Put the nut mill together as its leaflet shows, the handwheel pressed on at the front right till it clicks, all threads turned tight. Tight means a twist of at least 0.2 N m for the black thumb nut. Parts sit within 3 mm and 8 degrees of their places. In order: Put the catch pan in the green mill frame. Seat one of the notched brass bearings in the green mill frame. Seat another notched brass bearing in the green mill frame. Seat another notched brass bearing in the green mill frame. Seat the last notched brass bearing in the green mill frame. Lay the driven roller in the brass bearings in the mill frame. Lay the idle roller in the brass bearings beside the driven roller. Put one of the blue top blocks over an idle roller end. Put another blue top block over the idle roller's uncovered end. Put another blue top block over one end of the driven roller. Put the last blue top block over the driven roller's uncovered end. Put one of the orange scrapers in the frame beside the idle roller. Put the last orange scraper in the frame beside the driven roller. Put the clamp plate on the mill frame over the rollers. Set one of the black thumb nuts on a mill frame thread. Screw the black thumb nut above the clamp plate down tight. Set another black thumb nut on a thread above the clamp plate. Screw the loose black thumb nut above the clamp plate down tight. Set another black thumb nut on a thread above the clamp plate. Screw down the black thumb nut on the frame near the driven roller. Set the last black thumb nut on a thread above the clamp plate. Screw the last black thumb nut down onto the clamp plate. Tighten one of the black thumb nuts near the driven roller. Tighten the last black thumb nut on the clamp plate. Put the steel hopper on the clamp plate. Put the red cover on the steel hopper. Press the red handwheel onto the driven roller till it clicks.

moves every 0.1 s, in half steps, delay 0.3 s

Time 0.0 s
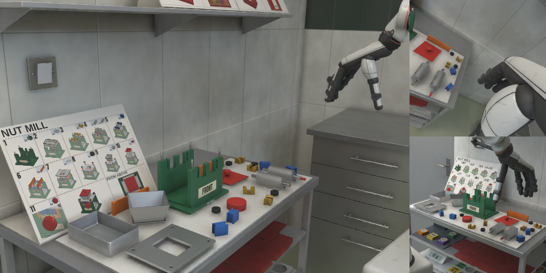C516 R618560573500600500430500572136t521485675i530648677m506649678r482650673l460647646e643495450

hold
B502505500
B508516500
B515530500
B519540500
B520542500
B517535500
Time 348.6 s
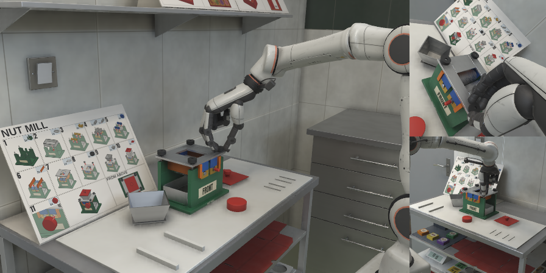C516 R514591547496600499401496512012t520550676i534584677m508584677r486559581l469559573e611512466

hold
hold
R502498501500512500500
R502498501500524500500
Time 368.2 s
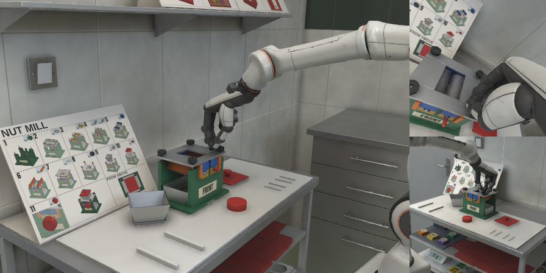C516 R512591546497600503431496572000t537569670i533583677m508584678r486560581l469559574e617510455

Rt485477502m500503500r500500503l500500503
Rt496496500r500500503l500500502
Rt501505499m500499500
R503498499t504508500r500500503
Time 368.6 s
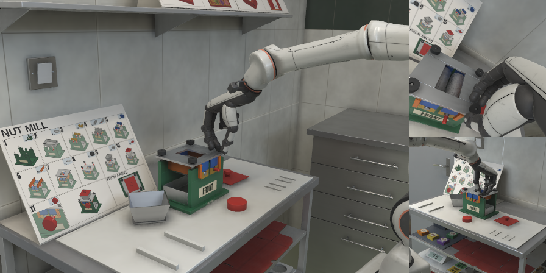C516 R514591546497600503431496573034t521538677i534592678m509594678r486558589l470556583e617510455

Rt503505500r500499502
Rr500499502
R502496501
R501490503500498500500
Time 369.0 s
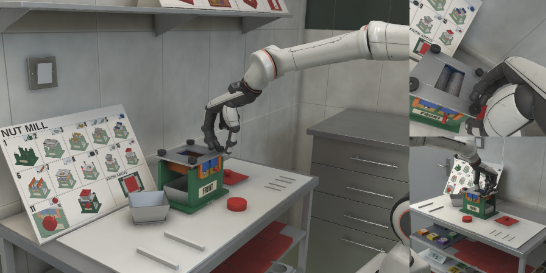C516 R514591546498600503431496573033t520539677i534593678m509593678r486558593l470556585e617510455

R503486503500492500500
R503490503500478500500
R504496501500462500500
R504500501499454502500
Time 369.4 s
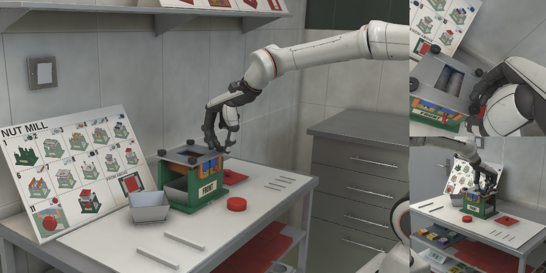C516 R514590546498600503430497572032t521540677i534593678m509593678r486557594l470556585e617510455

R503500503499454502500
R501498503499452502500
R502498501497448501500
R502500501497444501500
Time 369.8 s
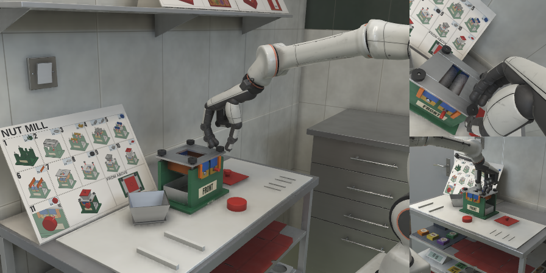C516 R514589547497600502413496549032t521540677i534593678m509593678r486557594l470556585e616511458

R501502503497438501500
R501502503498432499500
R501504503498426499500
R504504501496428499500
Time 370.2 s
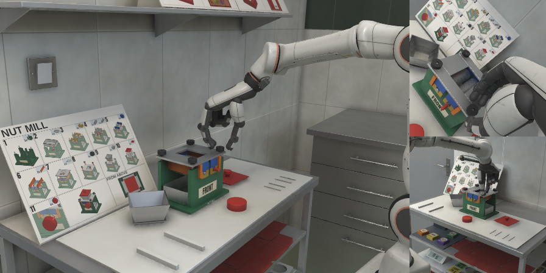C516 R514589547496600501401496512031t521540677i534593678m509593678r486557594l470556585e610512467

R502504501496434499500
R502502501496448499500
R502502501496466499500
R502500501496484499500
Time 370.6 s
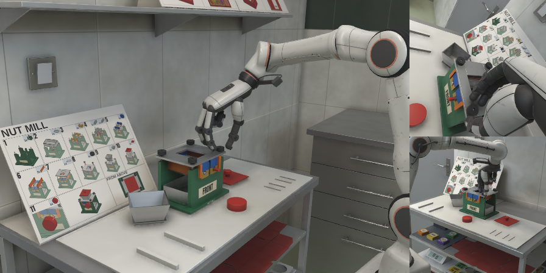C516 R514590547496600500409496459031t521540677i534593678m509593678r486557594l470556585e601518482

hold
hold
R503502499t500501500i500499500m500499500
R503504499t500505500i500495500m500495500
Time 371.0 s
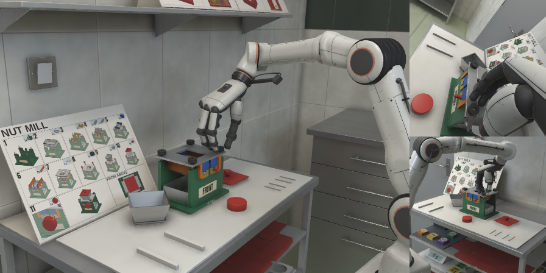C516 R514590548496600497420496441031t521540677i534593678m509593678r486557594l470556585e597521487

hold
R503500499500502500500t500505500i500495500m500495500
R503500499500514500500t500505500i500495500m500495500
R503500499500528500500t500505500i500495500m500495500
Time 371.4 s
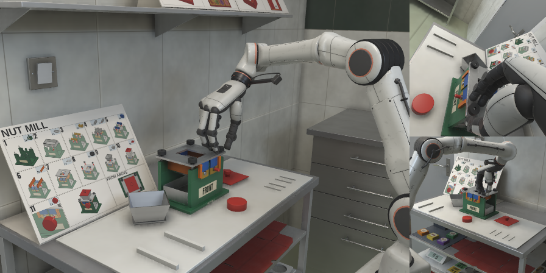C516 R514591548497600497419496441026t521543677i534590678m509590678r486557594l470556585e597521488

R503500497502536501500t500505500i500498500m500495500
R503502497502538501500t501508498i499497499m500497499r500500499
R503502497502538501500t504522492i498490496m499491495r500501496l501501497
R504502499502538501500t506536485i497483494m499484492r500500496l501501496
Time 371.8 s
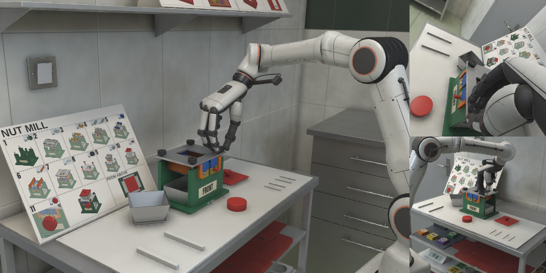C516 R514591547497600497412496453017t521547677i534585678m509586678r486557594l470556585e601518483

R503500499502538501500t508539483i497482493m499482491r500500496
R503500499502536501500t510538484i496481493m499480491r500500496l501501496
R503500499502522501500t512538484i496482493r500500496
Rr500501496l501501497
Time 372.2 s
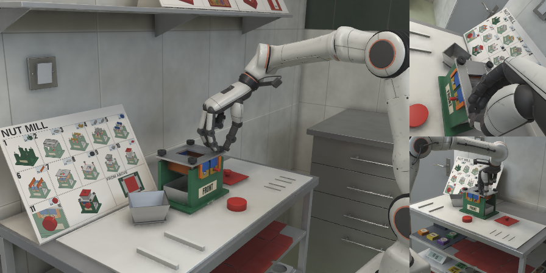C516 R514591547496600498402496479014t517549676i534584678m509586678r486557590l470556581e606514474

Rt515538484r499501496l500501497
R502500501500502500500
Rt516538484r499501496l500500497
Rr500501496l500501497
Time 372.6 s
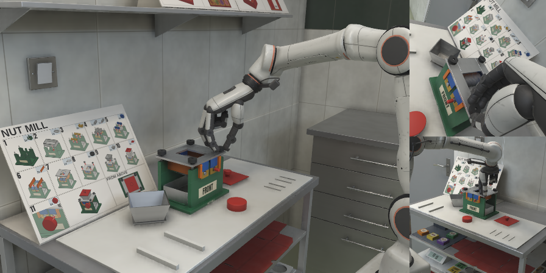C516 R514591547496600499400495491014t515550676i535582677m509586678r486558586l470558578e608513471

R502500501500504500500
R503500499500516500500t517539483r500502498l500501498
R501500498500530500500
R501500496500538500500
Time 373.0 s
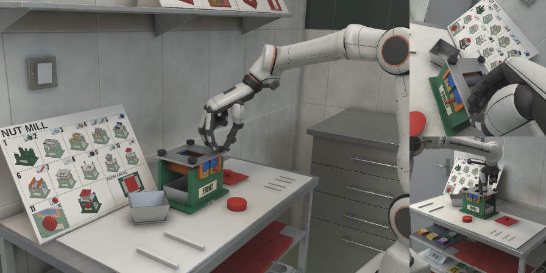C516 R514591547495600499400495492014t515549676i535582677m509586678r486559581l469559574e608513471

R501498496500536500500t518538483m499479490r499502499
R501498496500524500500
hold
hold
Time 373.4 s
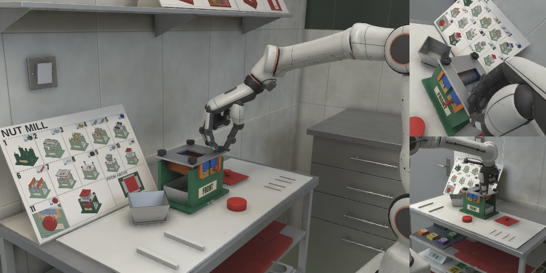C516 R514591547495600500401495513012t516551676i535582677m509585678r486560580l469559572e612512465

hold
hold
R501498498500516500500
R501500496501532498500
R501500496501540498500
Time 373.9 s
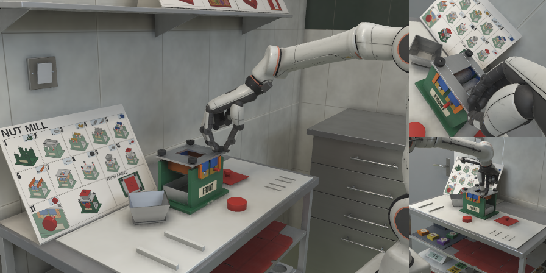C516 R514591547495600501402495519012t521551676i535582677m509586678r485561579l469560572e612511463

R503500499500538500500t514536484i495483493m498477489
R502500501500524500500
Rt518536485
hold
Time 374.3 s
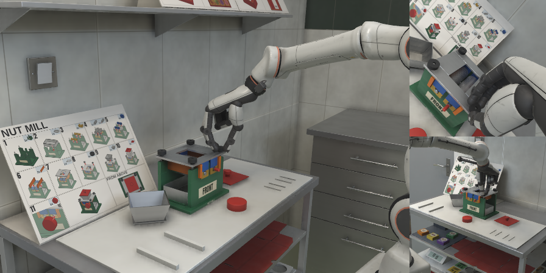C516 R514591546496600501408496540012t518551675i535581677m510588678r485561579l469560572e615511458

Rt520537484i496485494
R504500501500506500500
R504500501500518500500
R503500499498532499500
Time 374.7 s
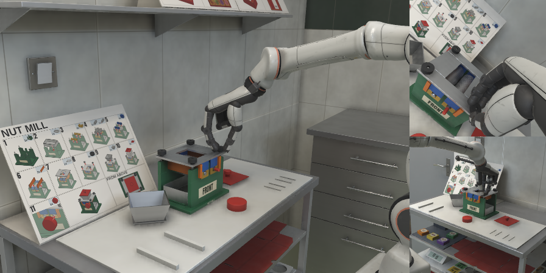C516 R514591546496600502411496545012t517551675i534580677m509587678r485561579l469560572e616511458

R503500499498540499500
R503500499500538500500t521537484m499475488
R506500500501524498500t494528487m499477491
Rt489514494
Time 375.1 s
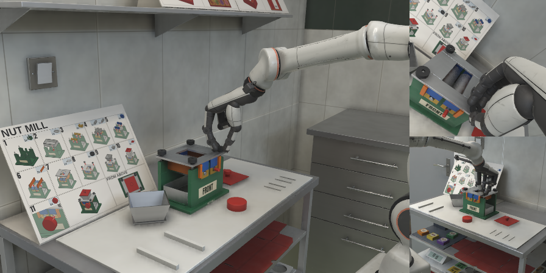C516 R514591546496600502421496561003t533559674i534577676m508588678r485561579l469560572e617510456

Ri497482493
hold
Rt494513494
Rt492503499i498487495m500486493r500499502l501499502
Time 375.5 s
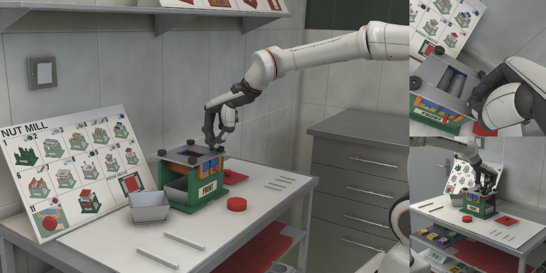C516 R513591546497600503427495568000t536572668i533583678m509585678r485561579l469560572e618510455

Rt489483505i500499498m500498497r500498505l501498504
Rt486470508i500508500m500506499r500497511l501497510
R511500498t486469508i501509500m499507499r500498507l501498506
Rt484467509m500506500l500499503
R506504502500500500500t488479503i500503500r500500503l500500502
Rt497495500m500501500
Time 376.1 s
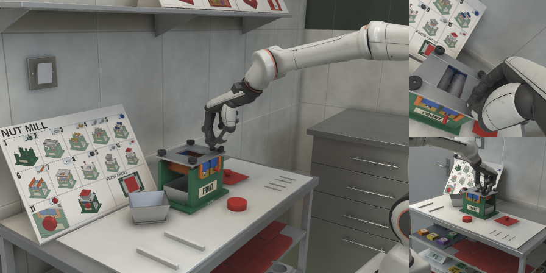C516 R513590546496600503427495569005t533562671i533587677m509590678r486558587l469557579e618510455

Rt501503499m500499500r500500503
Rr500500503l501500502
hold
Rr500499502
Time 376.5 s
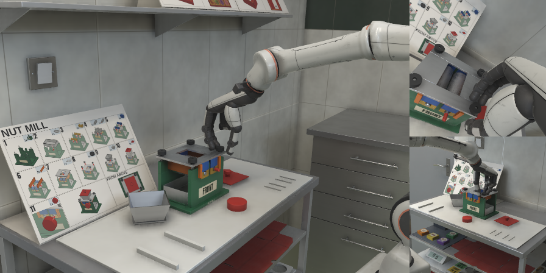C516 R514591546497600503427496569037t519535677i533592678m509594678r486558591l469556582e618510455

R503496499l501499501
R504492501500498500500
R503488503500492500500
R503490503500478500500
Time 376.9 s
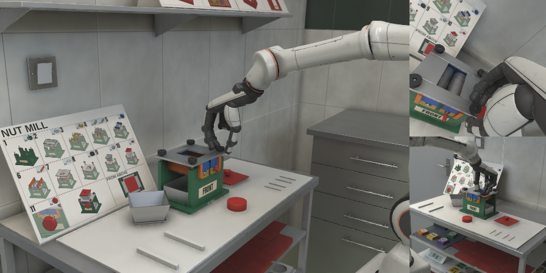C516 R514591546497600503427496569032t521540676i533592678m509593678r486557594l470556584e618510455

R503496503500462500500
R503498503500454500500
R503500503500450500500
R502500501499450502500
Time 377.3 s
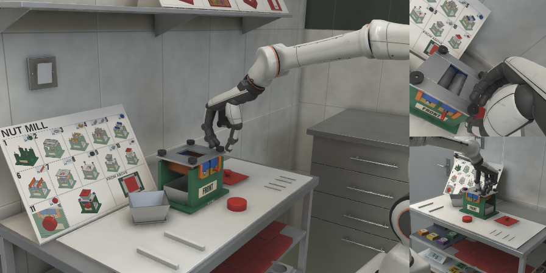C516 R515589546497600502417496556032t521540676i533592678m509593678r486557594l470555585e617510456

R501500503497446501500
R501500503497440501500
R503502503497434501500
R501504503498432499500
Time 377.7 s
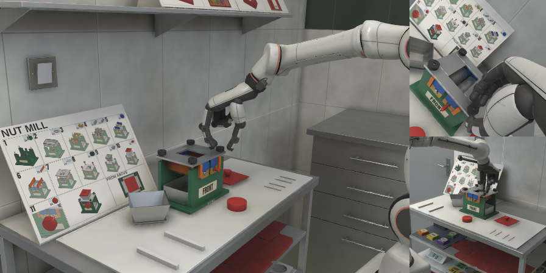C516 R515589547496600502402496521032t521540676i533592678m509593678r486557594l470555585e613511463

R501504503496436499500
R501504503496450499500
R501502503496468499500
R503500499
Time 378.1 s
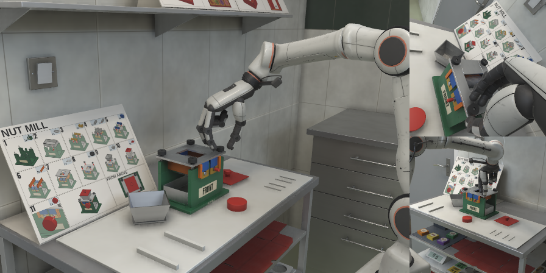C516 R514590547496600500404496472032t521540676i533592678m509593678r486557594l470555585e605515476

R503500499498498499500
hold
hold
hold
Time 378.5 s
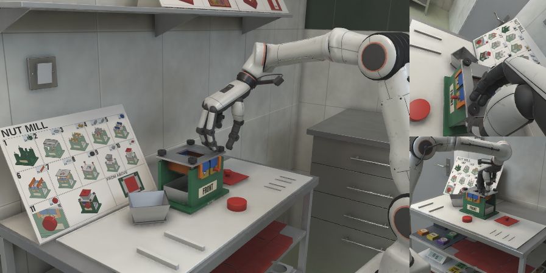C516 R515590547496600498409496459032t521540676i533592678m509593678r486557594l470555585e602517481

Rt501501500i500499500m500498500
R503500499t501504500i500496500m500496500
Rm500495500
R503500499502502501500t500504500i500496500m500495500
R503500499502516501500t500503500i500496500m500495500
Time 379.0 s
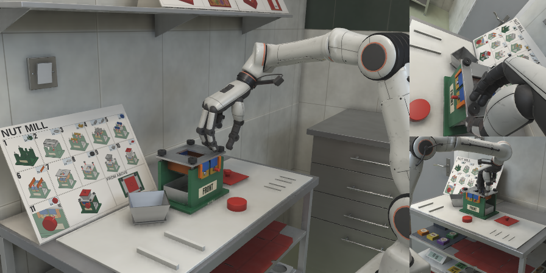C516 R515591548496600498409496459029t521541676i533591678m509591678r486557594l470555585e602517481

R503500497500530500500t500503500i500501500m500501500
R503498497500536500500t500503500m500501500
R503498497502538501500t500503501i500502500
R503498497501538503500t500503500
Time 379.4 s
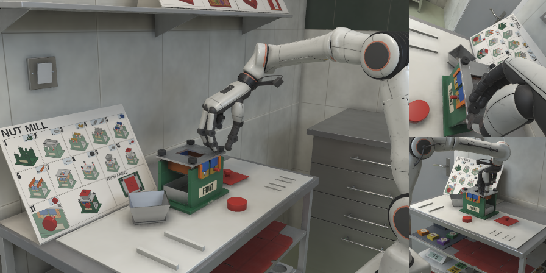C516 R514591547496600498405496469021t522546676i534588678m509588678r486557594l470555585e604516478

R503498497501538503500t500504500
R503498497502536501500t500507498i500497499m500496498r500500499
R501498496502536501500t502520493i498490497m499489495r500501496l500501497
R499498496502538501500t504533486i497483494m499482492r500500496l501500496
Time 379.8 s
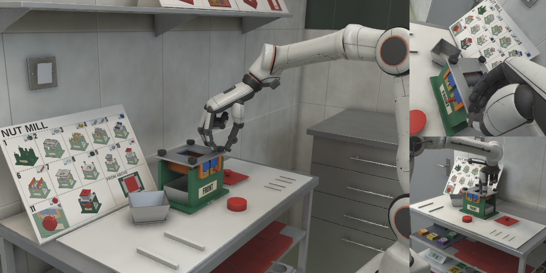C516 R515591547496600499400496497020t521548677i534590678m509590678r486557594l470555585e609513470

R499496496502536501500t505536484i497483494m499482492r500500496l501501496
R501494496502526501500t506535485r500500496l501501496
R501494498502516501500r500500496
R500496500502510501500t509534486r500501496l500501497
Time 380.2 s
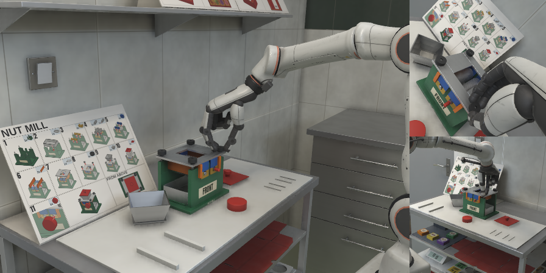C516 R515591547496600501403496523013t519552675i533586677m508587677r486557590l470556581e613511463

R500496500502510501500r500501496l500501497
R500494500500510500500
R500496500500510500500t510534485m499482492r500501496l500501497
R502496501500510500500
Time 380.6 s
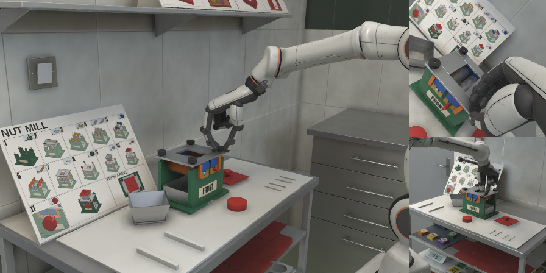C516 R515591547496600502406496533013t517552675i534586677m508587677r486558585l470557577e614511460

R502494501502510501500t512535485r500501497l500501497
R502494501502510501500r499502498l500501498
R502494501500512500500
R502496501500512500500
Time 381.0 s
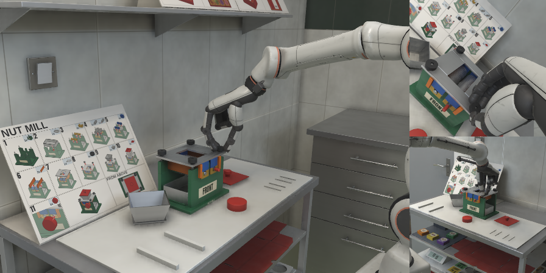C516 R515591546497600502408496539012t516552675i534585677m508587677r486558582l469559574e615511459

R502496501502510501500t514534485r500502499
R502494501502510501500
R502494501500512500500
R502496501500512500500t516535485i497485495
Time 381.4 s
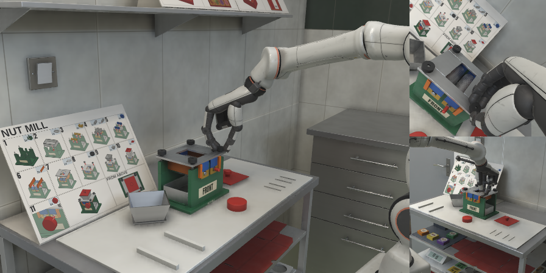C516 R515591546497600502411496545012t516552675i534585677m508587677r486560580l469559572e616511458

R502494501500512500500
hold
hold
Rt518535485
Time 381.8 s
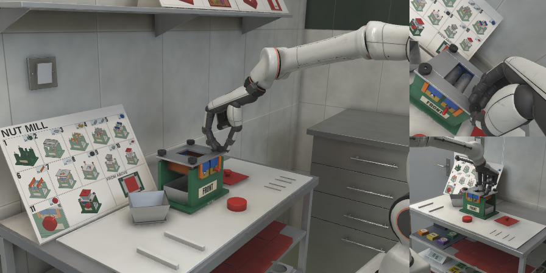C516 R515591546497600502414496551012t515553675i534584677m508587677r486561580l469559572e616511457

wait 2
R502496501500508500500
R502496501499512502500t519535484i496485494
R502496501502512501500
R502496501502512501500t520536484
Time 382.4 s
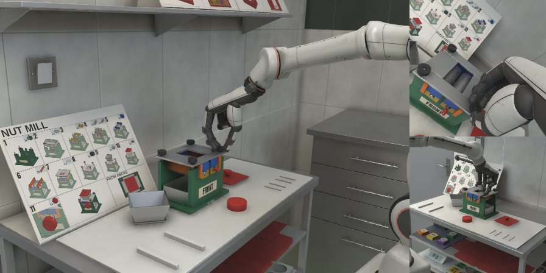C516 R515591546497600502415496552012t516552675i535584677m508587677r486561580l469559572e617510457

R502496501500512500500
R502496501500512500500t521536484m500481491
R502496501500514500500
R502496501500514500500
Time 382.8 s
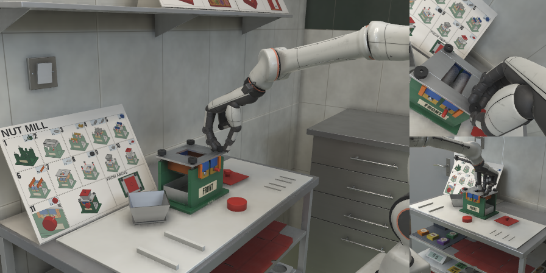C516 R514591546497600503418496558012t516552675i535584677m508587677r486561580l469559572e617510456

R502496501500512500500t523536483
R502496501500512500500
R502496501500514500500
R502496501500514500500
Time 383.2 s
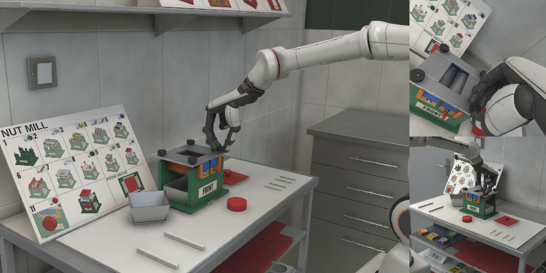C516 R514591546497600503423496563012t516552675i535584677m509588677r486561580l469559572e618510455

R502496501500512500500
R502496501500512500500t523536483i495484493
R502496501500514500500
R502496501500514500500
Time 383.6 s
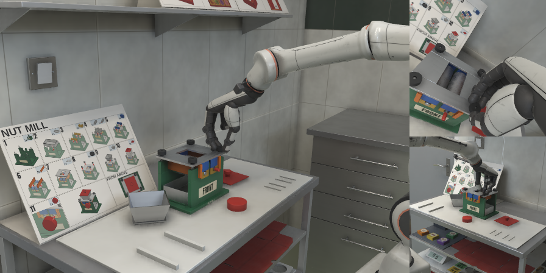C516 R514591546497600503427496568013t517552675i535584677m509588677r486561580l469559572e618510455

R502496501502514501500
R502496501502512501500
R502496501500512500500
R501496503500514500500
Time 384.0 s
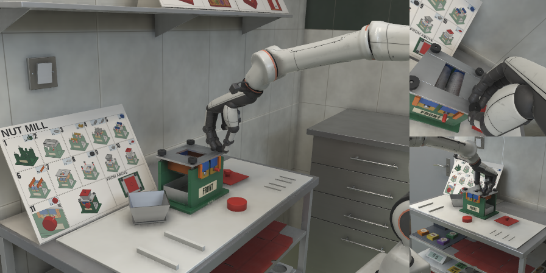C516 R514591546497600503432496574014t519552675i534586677m509587677r486561580l469559572e618510455

hold
hold
Rt490524489i498487495m499482492
Rt487512495
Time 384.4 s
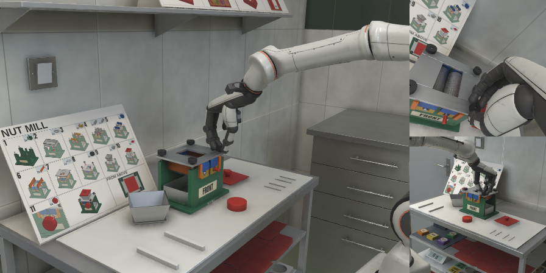C516 R514591546497600504437495577002t537562672i533583676m509587677r486561580l469559572e618510455

Rt491511496i499486496m499487494
R510496495t490501500i499491498m500492496r500499502l501499502
Rt489482506i500501500m501502499r500498504l501498505
Rt487469509i501507501m501508501r500497512l502496509
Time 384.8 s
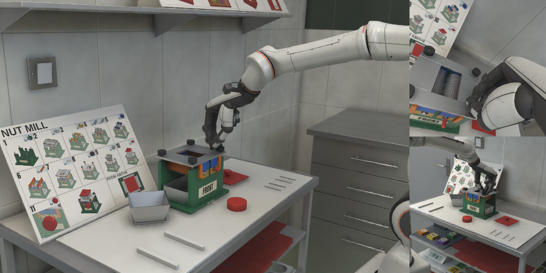C516 R513591547497600504438495578000t539573668i533584676m508583676r486561580l469559572e618510455

R510498497t486467509i501508501m500509501r500497510l501497509
Rt485470507m500508502
Rt489485502m500503501r500500503
Rt495498500r500500502l500500502
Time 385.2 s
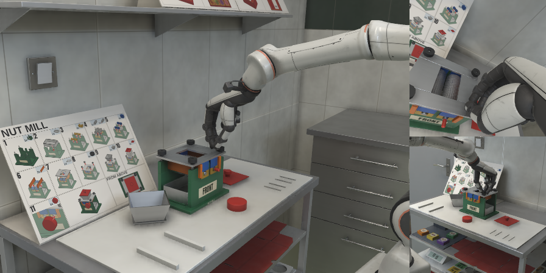C516 R514590546497600504438495578019t530549675i533590677m509590677r486558590l470555581e618510454

Rt499504499m500499500r500500502
hold
R503498499500498500500t501503500
R503496499498486499500t501501500
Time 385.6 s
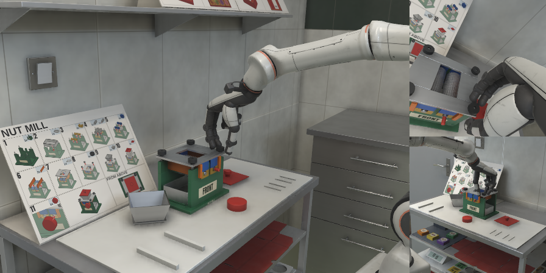C516 R514591546497600504438495578034t520538677i534592678m509593678r486557593l470555584e618510455

R503494499498474499500
R504496501500464500500
R504498501500458500500
R503498503499456502500
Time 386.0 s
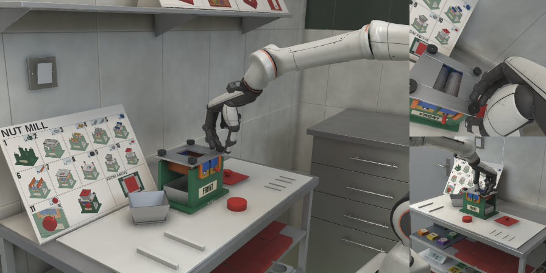C516 R514590546498600503431496572031t521540677i534592678m509593678r486557594l470555585e618510455

R503498503499454502500
R503500503499452502500
R502498501497448501500
R502498501497444501500
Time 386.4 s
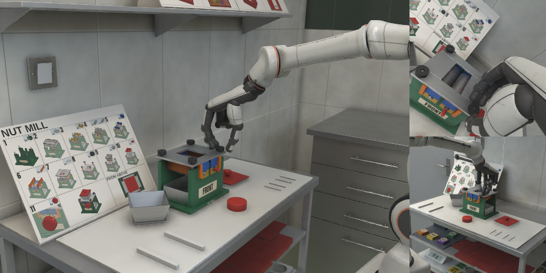C516 R515590547497600503411496546031t521540677i534592678m509593678r486557594l470555585e616511458

R503500503497438501500
R503500503498436499500
R503500503498446499500
R502500501496462501500
